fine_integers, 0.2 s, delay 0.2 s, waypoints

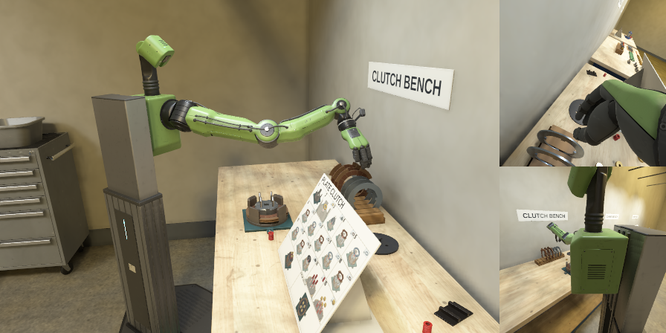R 355 -792 220, 15 -14 -98, -69 -72 0, 13, tips 15 33 125, 24 61 125, 6 60 126, -10 40 66. Base. Camera -865 -1264 646, 73 61 -32, 63 -78 -5
35540,-79162,22007,28293,-11395,3005,1284,1522,3270,12467,2374,6067,12511,594,6041,12550,-986,4001,6572,0,0,0

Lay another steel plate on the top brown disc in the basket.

35476,-79066,19145,28313,-11386,3085,1414,1522,3253,12470,2375,6063,12512,690,6048,12549,-988,4069,6556,-31,0,-8
